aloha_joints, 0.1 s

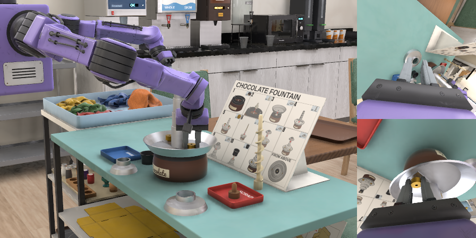R joints 57 77 102 103 -70 -61 -22, 494 -327 117, 22 35 -91, -86 52 -1, 25. L joints 89 22 79 46 -31 -77 -133, 683 111 229, 9 -53 -84, 15 -83 54, 26. Torso joints 823. Base. Camera -311 -1543 537, 51 83 -23, 85 -53 0
[1.562, 0.381, 1.375, 0.801, -0.539, -1.347, -2.323, 0.27, 1.001, 1.335, 1.783, 1.799, -1.226, -1.069, -0.383, 0.27, 0.823, 0.000, 0.000, 0.000]

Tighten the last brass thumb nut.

[1.562, 0.377, 1.376, 0.794, -0.537, -1.350, -2.324, 0.27, 0.992, 1.383, 1.755, 1.955, -1.600, -0.962, 0.322, 0.18, 0.822, 0.000, 0.000, -0.001]
